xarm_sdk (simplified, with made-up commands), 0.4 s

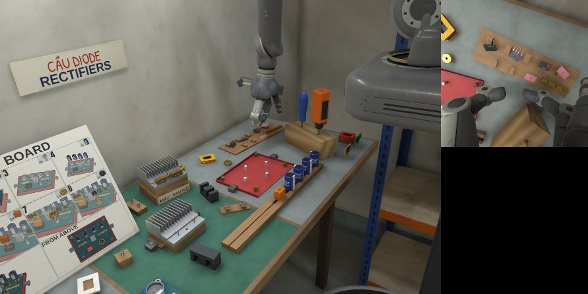R 562 -202 83, 10 4 -99, 19 -98 -2, 30, tips 0 -28 158, 30 125 156, 0 25 160, -30 125 156. Base. Camera -41 796 570, 56 -70 -44, -80 -60 -7
arm.set_servo_cartesian([562.2, -201.6, 83.3, -178.6, -6.1, 10.9])
arm.set_gripper_position(165)
arm.move_thumb(0.0, -28.0, 158.2)
arm.move_index(30.3, 125.1, 156.4)
arm.move_middle(0.0, 24.9, 160.4)
arm.move_ring(-30.3, 125.1, 156.4)
base.move(0.0, 0.0, 0.0)

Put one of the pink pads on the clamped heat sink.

arm.set_servo_cartesian([568.4, -208.7, 76.1, -179.6, -3.8, 0.4])
arm.move_thumb(0.0, -27.9, 157.9)
arm.move_index(30.3, 124.2, 156.4)
arm.move_middle(0.0, 24.8, 160.5)
arm.move_ring(-30.3, 124.2, 156.4)
